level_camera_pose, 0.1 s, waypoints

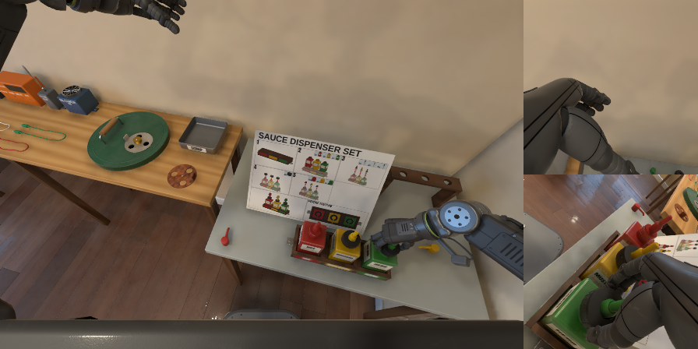R 346 615 191, 17 99 -4, -97 17 17, 42, tips 13 9 105, 19 63 105, 5 64 105, -8 36 47, -18 35 43. L -143 158 436, 81 58 7, 11 -2 -99, 81, tips 13 10 103, 18 -89 104, 3 -89 105, -11 -90 102, -24 -88 86. Base. Head 0 55. Camera 769, 0 82 57, 100 0 0
R587654298517599496403517517042t500500500i500500500m500500500r500500500l500500500 L464539359581558507511498401081t500500500i500500500m500500500r500500500l500500500 B500500500 E500500

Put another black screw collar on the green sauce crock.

R587654298514599490418517555026t502518497i499490498m500492498r500499501l501499500 E498500
